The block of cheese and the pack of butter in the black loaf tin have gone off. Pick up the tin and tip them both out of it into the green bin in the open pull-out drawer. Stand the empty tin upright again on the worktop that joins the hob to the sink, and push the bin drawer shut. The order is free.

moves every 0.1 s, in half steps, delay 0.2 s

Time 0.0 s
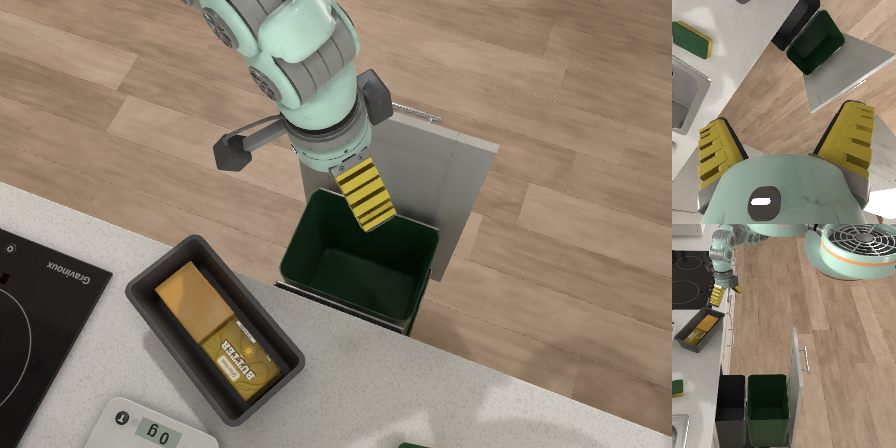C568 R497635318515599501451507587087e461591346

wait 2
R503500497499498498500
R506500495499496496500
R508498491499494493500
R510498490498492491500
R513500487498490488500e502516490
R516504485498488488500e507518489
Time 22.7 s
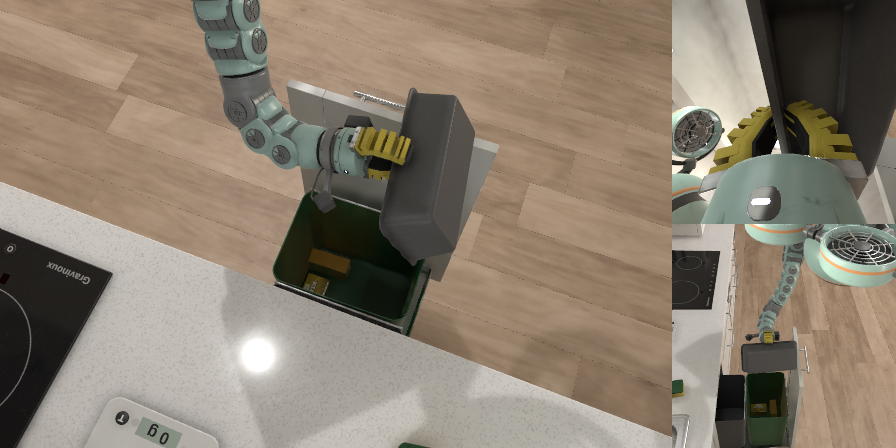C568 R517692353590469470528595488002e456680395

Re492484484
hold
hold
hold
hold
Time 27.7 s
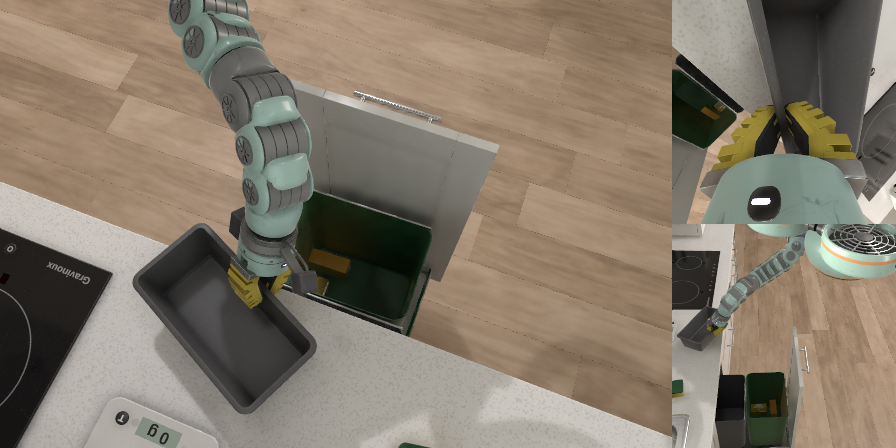C568 R466699306477589460431456442001e460645363

R497512497
R502506499
R500504500498500501540
R498504501498500501540
R498504501498500501540e493514501
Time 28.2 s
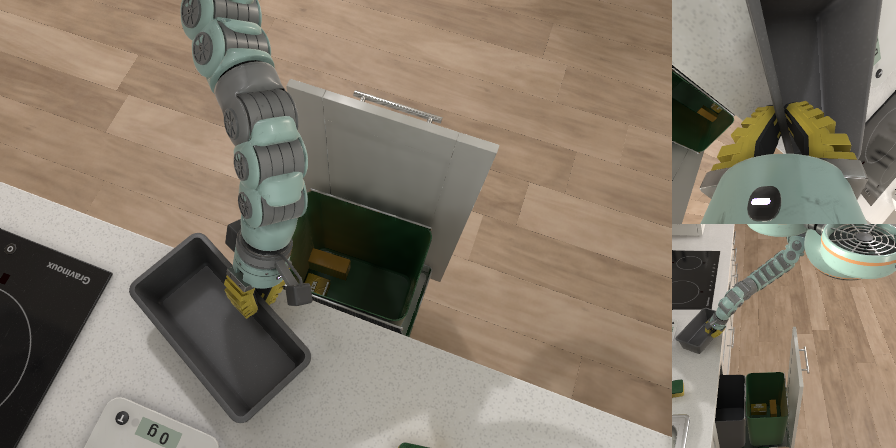C568 R464704304477589460432456442001e463646362

R498502501500500500540e491512502
R500500500500500500532e497506500
hold
hold
hold
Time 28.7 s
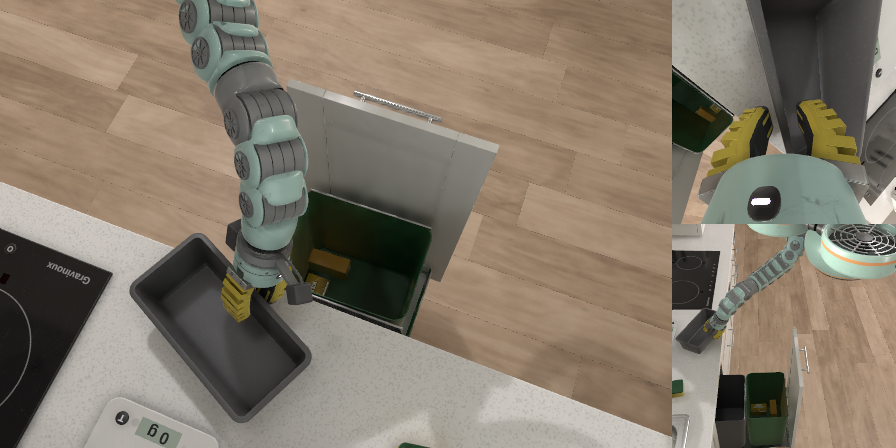C568 R464704304476588460432455442034e462648363

hold
hold
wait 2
R500502503
hold
R500502503
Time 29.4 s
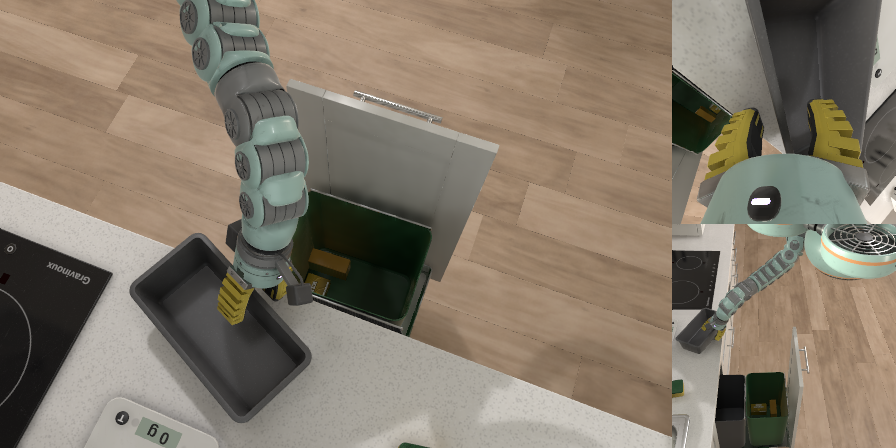C568 R464704304476588460432455442049e462648363

hold
hold
R503482503
R505464509
R507440518
R510430525e468478508
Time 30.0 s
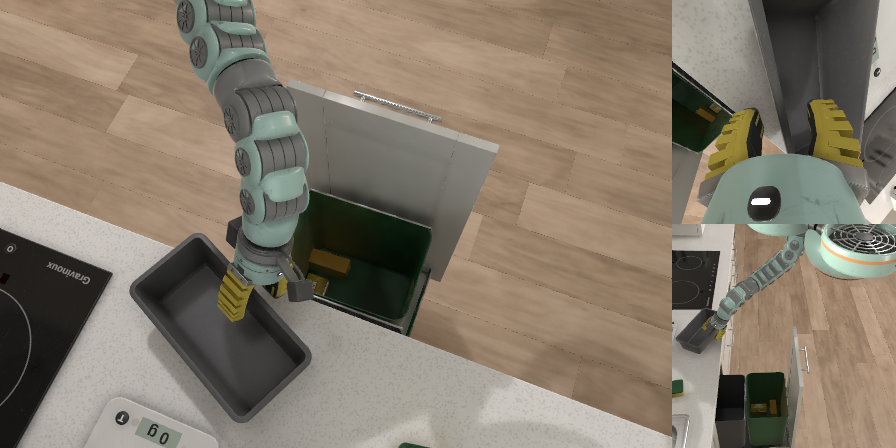C568 R464702305476588460432455442049e461648363

R517470533496494495500e467496519
R526530538491486489460
R529572551487480485460
R534578557484478480460
R530576568484478477500
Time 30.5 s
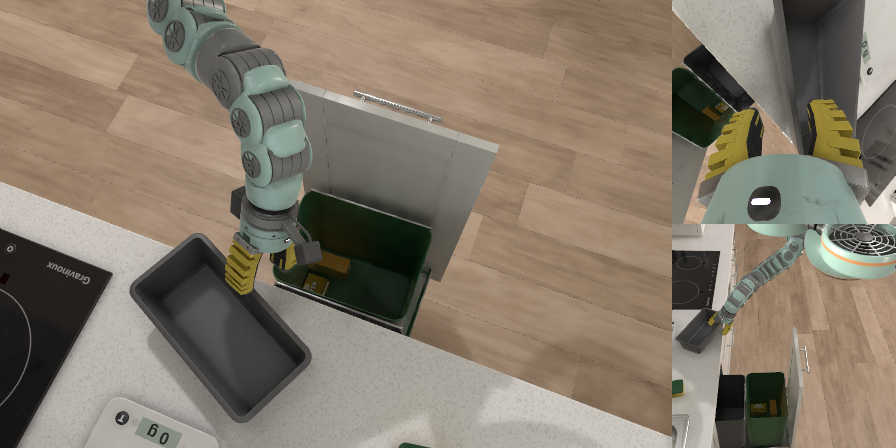C568 R469698313483587454434456440049e453648368

R531572576486478473500
R532562583487480472460
R534556589488482473463
R536546592490486475500
R540538594494488477500
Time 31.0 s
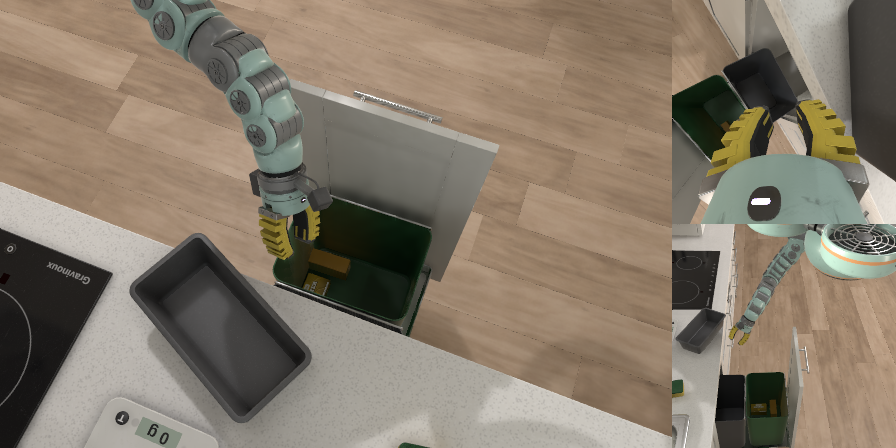C568 R476714330508582443436461434028e443662387

R546528594496490480500
R553520591499492483500
R562512586503496487500e532514567
R570502580506500492500e547506557
R579492572510502500500
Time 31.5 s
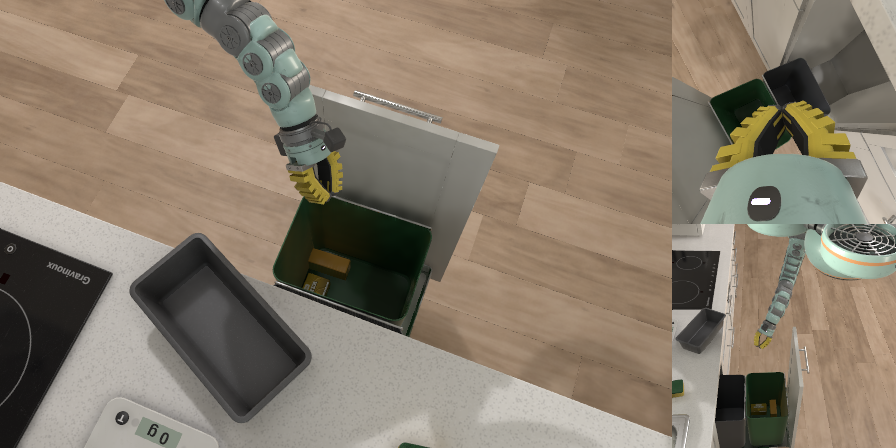C568 R488724357530575441436470429000e441670410

R581486568512502505500e583488551
R583480564515500509500e600474553
R582478565517500514500e609460548
R582474565518500519500e610450537
R575476570519498526500e599452523
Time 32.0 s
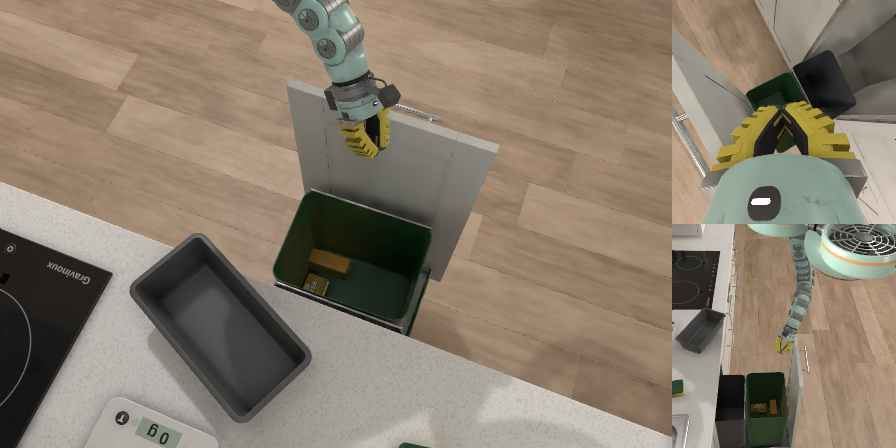C568 R508721376527582449435476427000e460668425

R560486580518494529500e584454517
R548494587517490530500e568462514
R531506591515484531500e553470511
R518514591514482530500e545476507
R505518581512482527500e532482505
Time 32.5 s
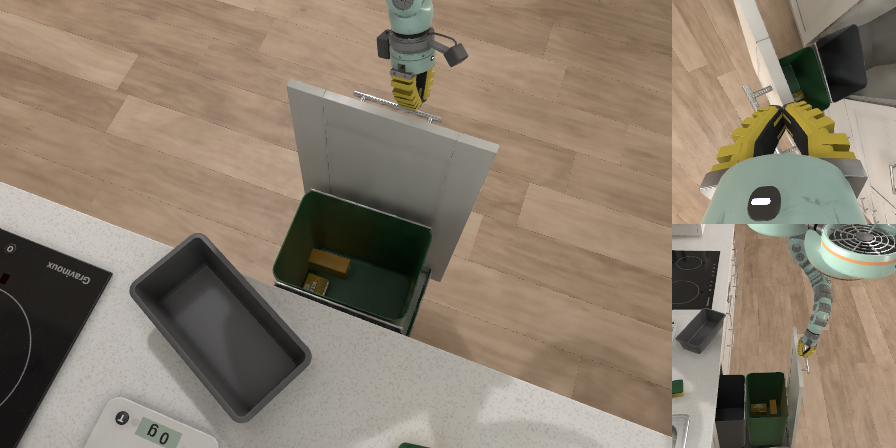C568 R523717394510592462444474422000e484656432

R500514572511484522500
R494510556507486518500
R493508545506490513500
R494504528504494507500
hold
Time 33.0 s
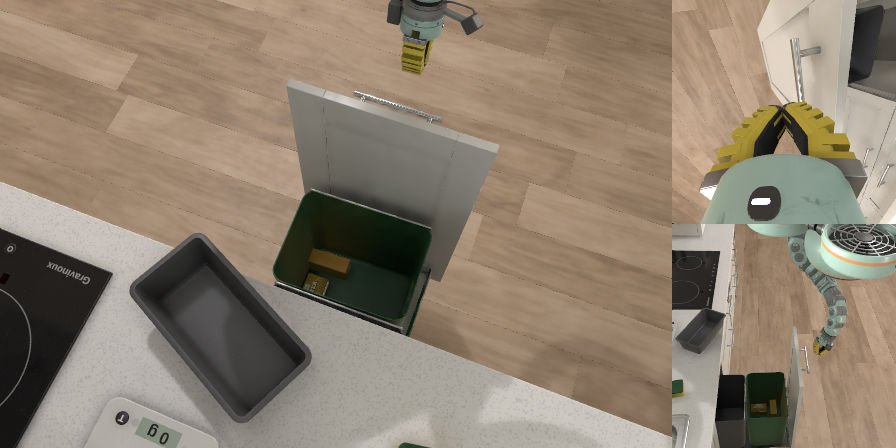C568 R525720416493595471464470411000e492652434

hold
R500502500
hold
R500508500e500508500
R498522501e500522500
R500538500e500538500
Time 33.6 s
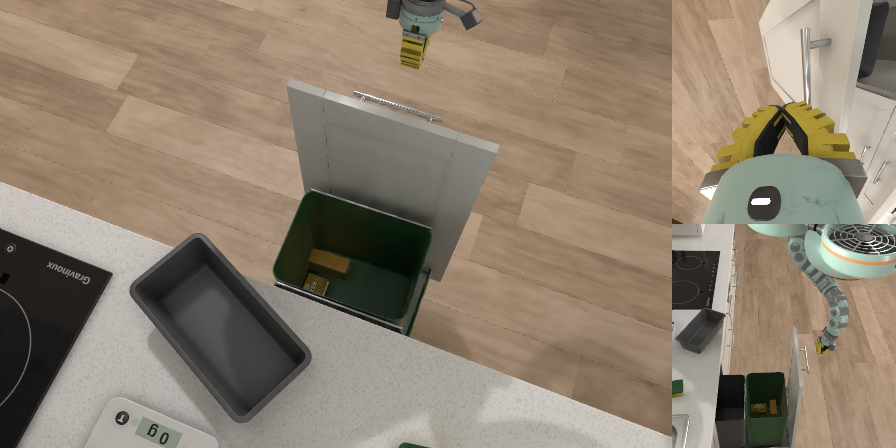C568 R525720418492596472466471411000e493652434

R500548500e500552500
R502554499e502556496
R500558500e504554492
R500554500e503552495
R500542500e500548503
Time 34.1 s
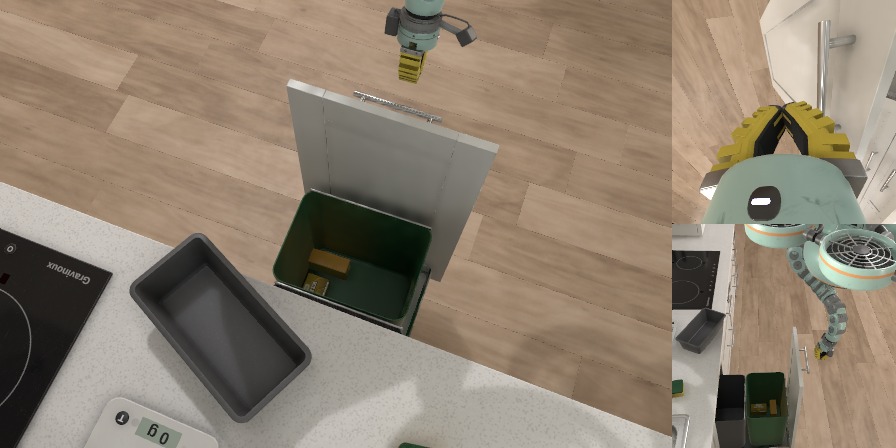C568 R525732418492596472466471411000e493661434

R500528500e496538508
Re497518505
hold
hold
hold
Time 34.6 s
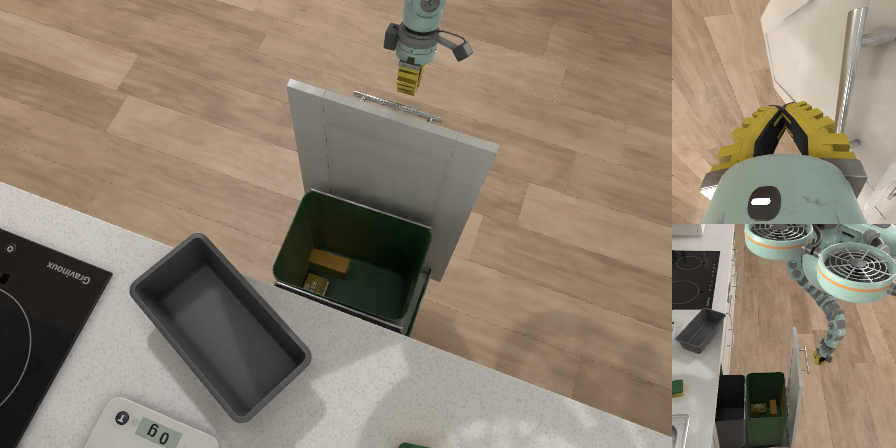C568 R525740418492596472466471411000e493671434

hold
R494502487497500503500
R489504470495500504500
R485504463494500505500
R486502465495500504500
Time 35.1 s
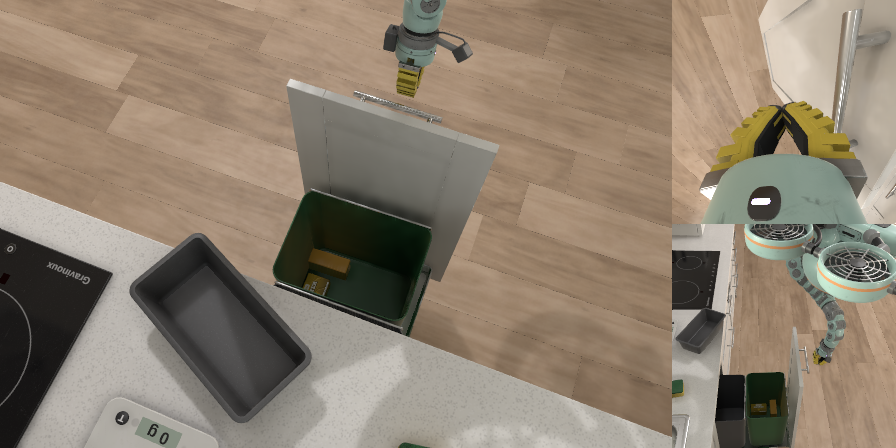C568 R524740416491595470467469411000e493671434

R486500467495500504500
R485500463493500504500
R479500452491502505500
R475500438489502506500
R472500428488502507500
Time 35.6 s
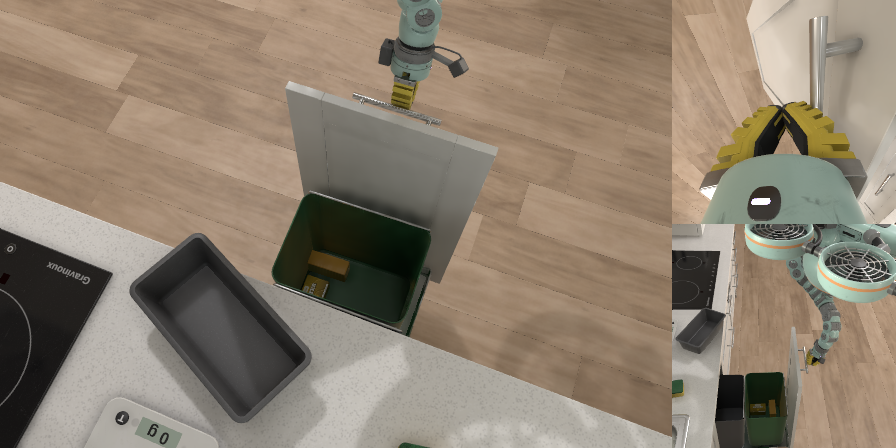C568 R521741408488593466468464412000e491673432

R467500419488500507500
R462500407486500509500
R457498393484502508500
R456498386484502508500
R456496386485502507500
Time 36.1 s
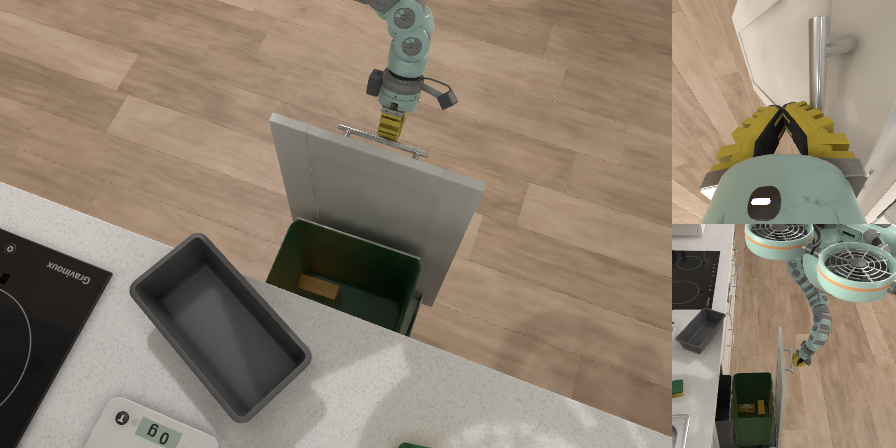C568 R514741390483589458469455417000e489676427

R457496391487500506500
R457496391487500506500
R459496389487500506500
R457494388488502505500
R457494388488500505500
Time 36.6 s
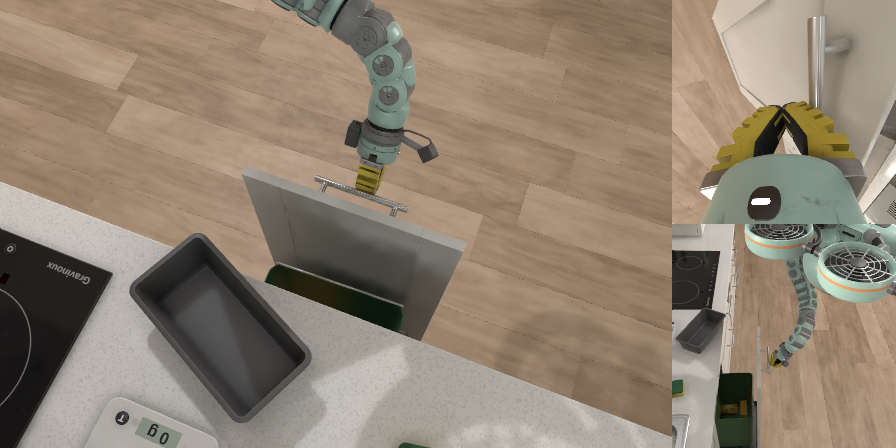C568 R505742366479584449471445422000e487681415

R459494389488500505500
R461492395490500503500
R463492401491500502500
R468492413493498501500
R471494423493498501500
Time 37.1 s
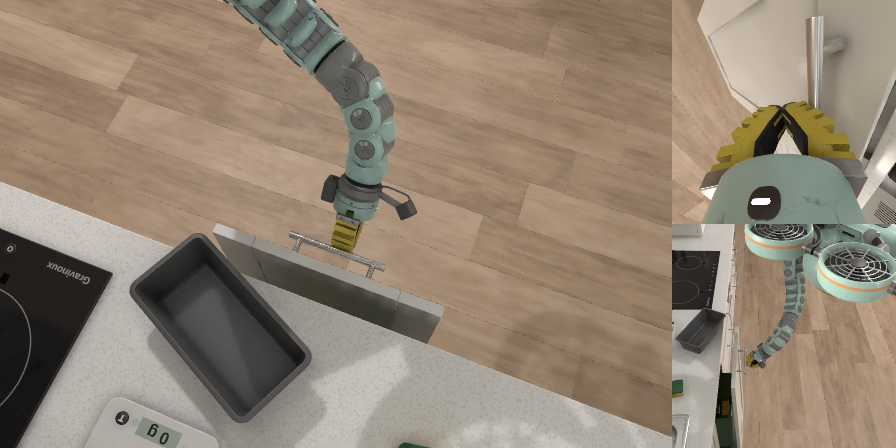C568 R494742338476578442472437427000e483684398

R478494438493498501500
R481494448
R486494457497498500500
R488494463
R493494475497500500500
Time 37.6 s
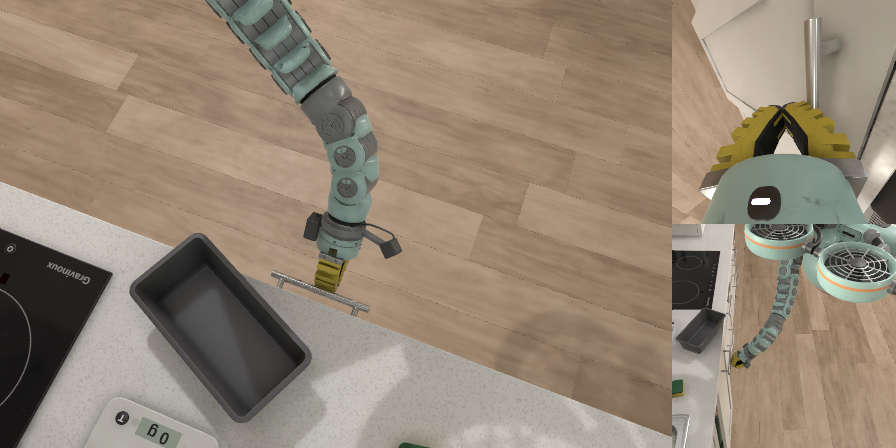C568 R488742322477576439473434429000e480682384

hold
hold
hold
hold
R499500496
R496500493
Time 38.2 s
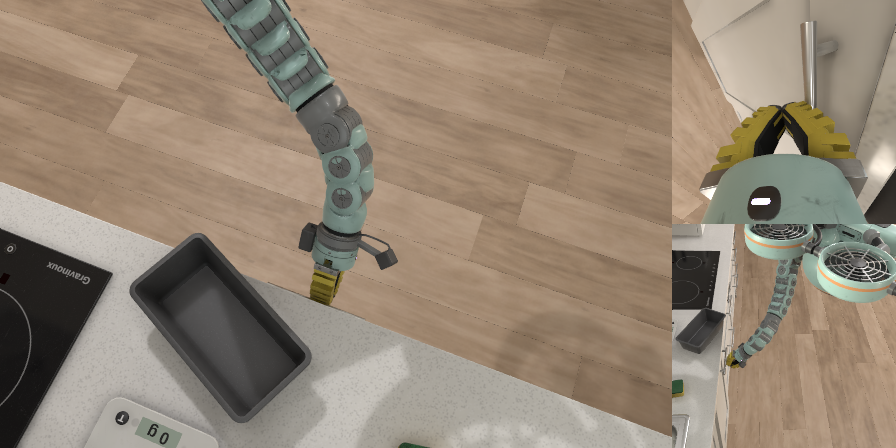C568 R487741318477575438473434430000e479681380

R495500488
R494500487
R495500488
R496502493
R496500493
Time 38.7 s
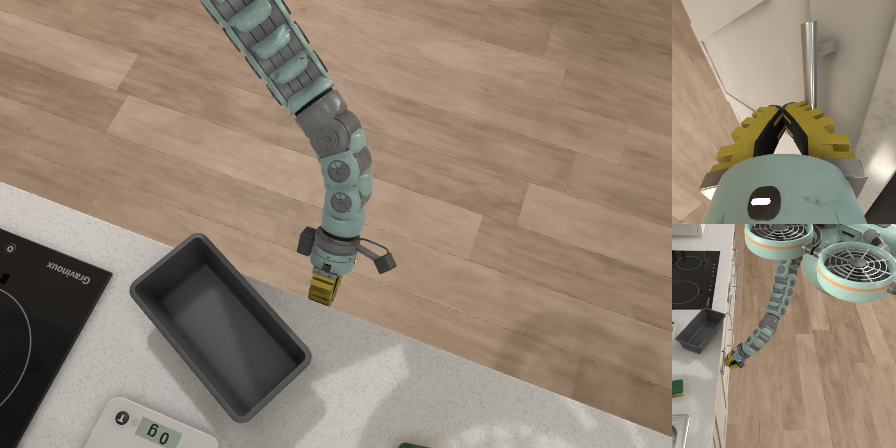C568 R486741316477575438473433430000e479681378

R496500493
R497500490
R495500488
R495500484
R493498482
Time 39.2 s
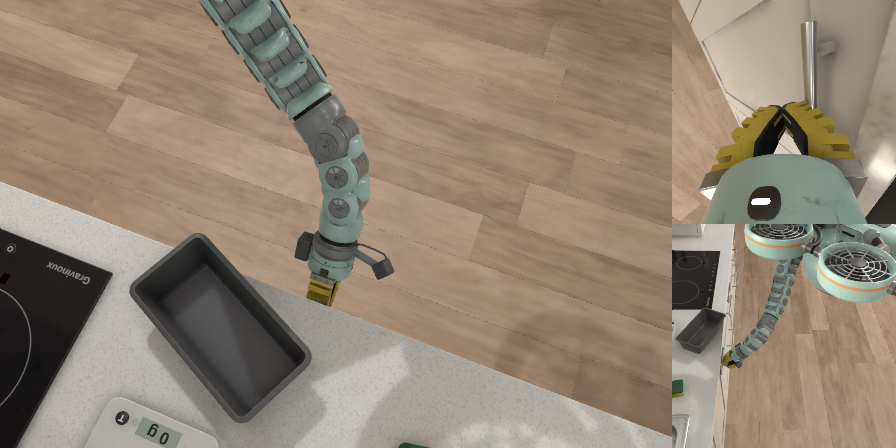C568 R485742314477575438473434430000e478680375

R492496478
R490496475
R489496470
R498496494
hold
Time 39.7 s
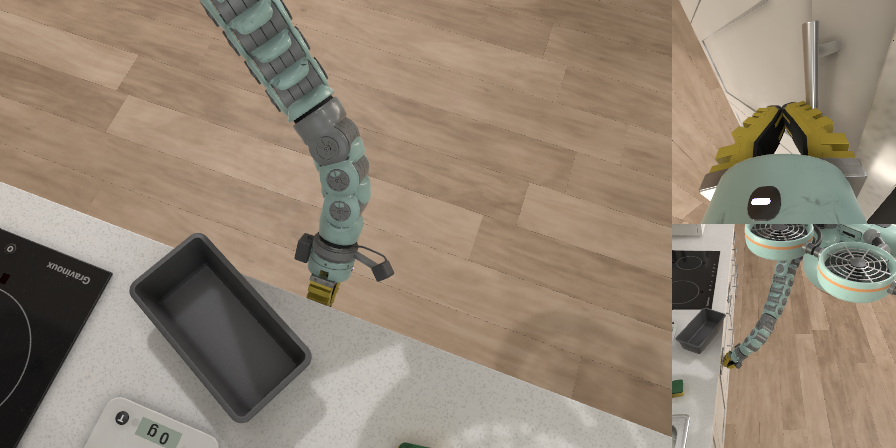C568 R485742314477575438473434430000e479679373

hold
hold
hold
hold
R500506500
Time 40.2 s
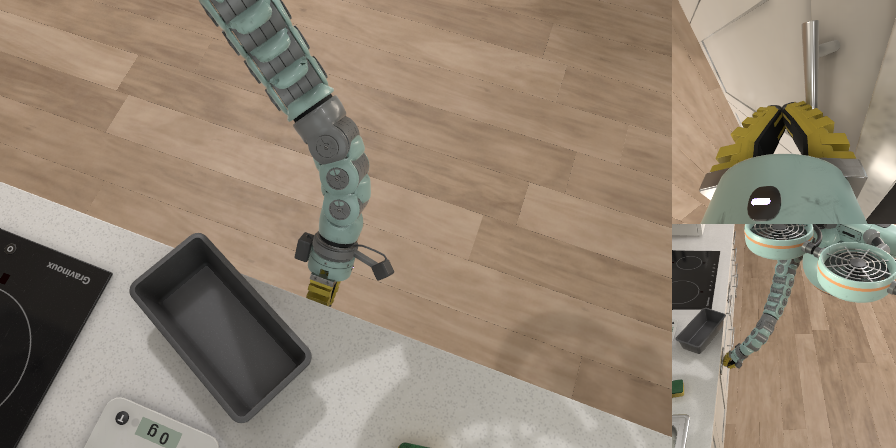C568 R485742314477575438473434430000e478680375

R506514511500498500540
R514524530500498500540
R523526551500500500540
R528522572500500500540
R534510586500500500540
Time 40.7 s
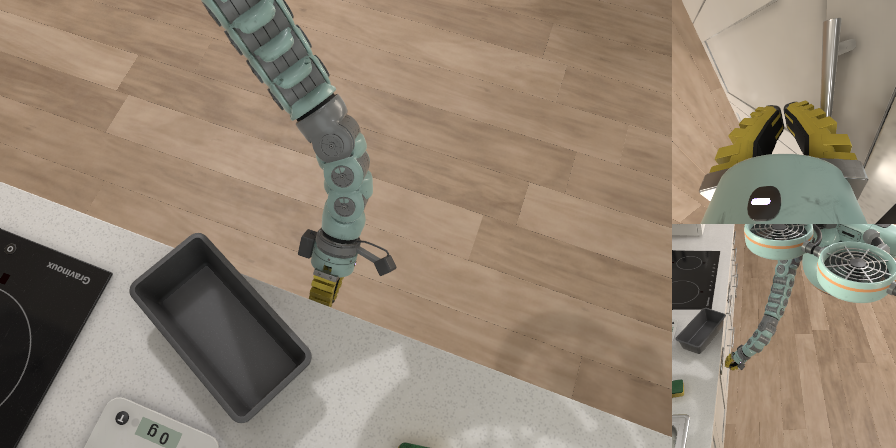C568 R487745318477575437474433430007e479680376

R536498592500500500540
R535484587500500500540
R528478575500500500540
R521480560498500501540
R515484537498500501500
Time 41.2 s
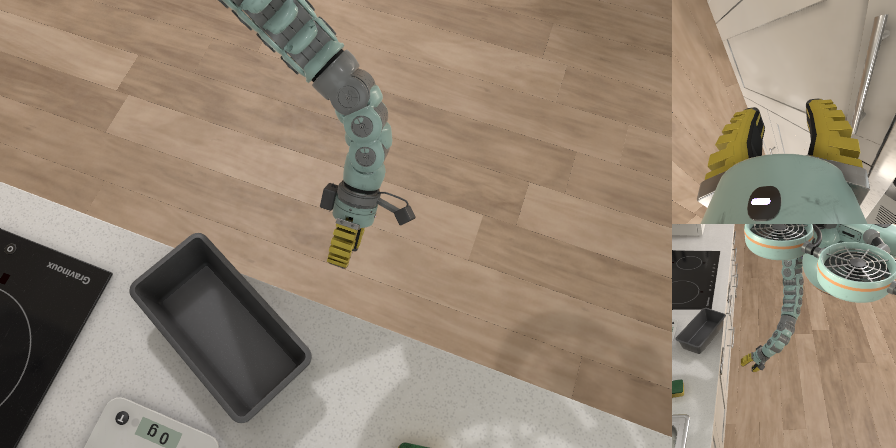C568 R495745340478575438473434430051e482685396

R508490522
R504492507
hold
hold
hold
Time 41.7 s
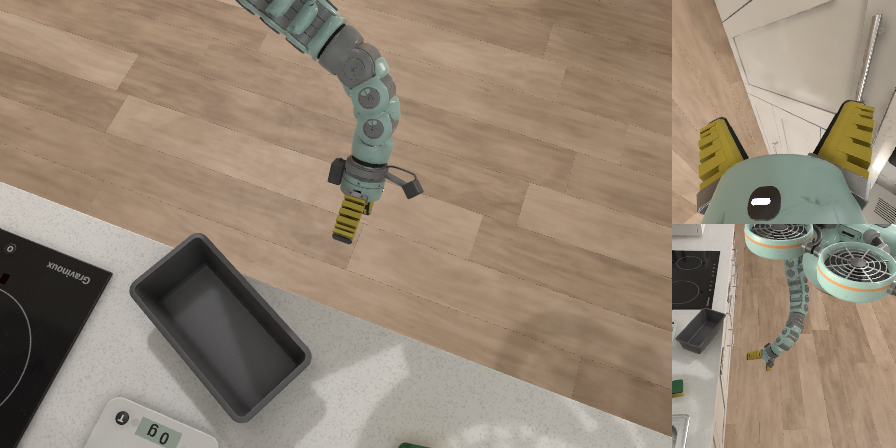C568 R498742347477575437473433430087e483685405

hold
hold
hold
hold
hold
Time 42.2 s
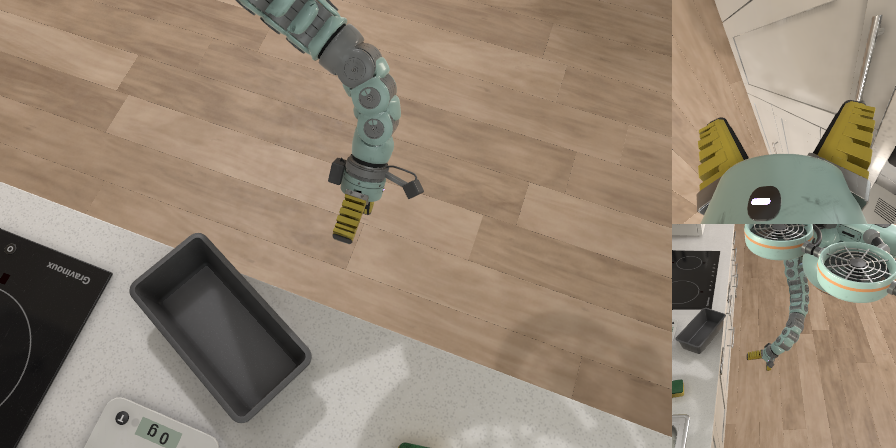C568 R498742347477575437473433430087e483685405

hold
hold
hold
hold
hold
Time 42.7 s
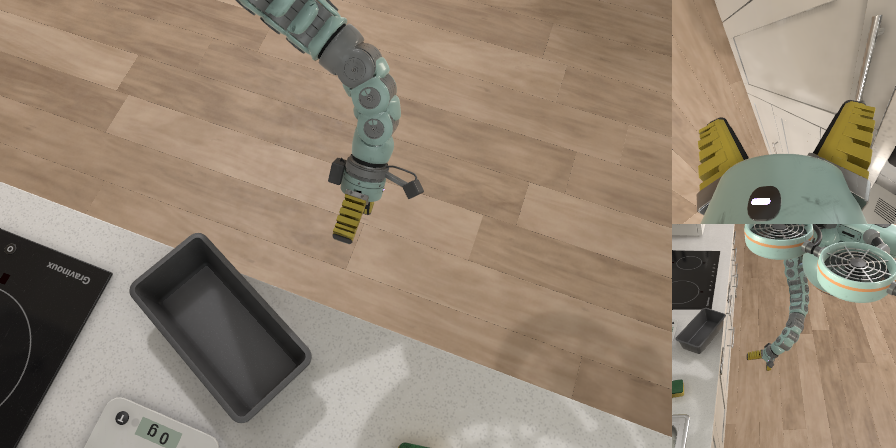C568 R498742347477575437473433430087e483685405

done
